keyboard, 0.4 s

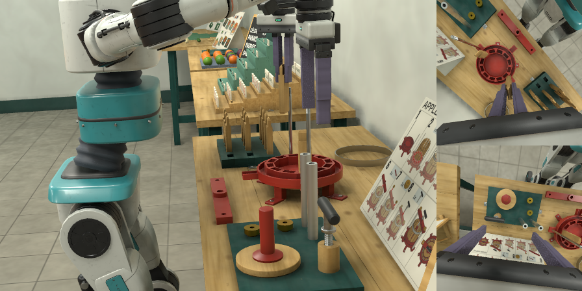R 170 251 1161, 0 100 0, -5 0 100, 128. L 158 267 1650, -1 100 0, -86 -1 51, 15. Base. Camera 554, -1 26 97, 100 5 0

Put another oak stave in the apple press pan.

L> d38 f27 s80 e14 x15
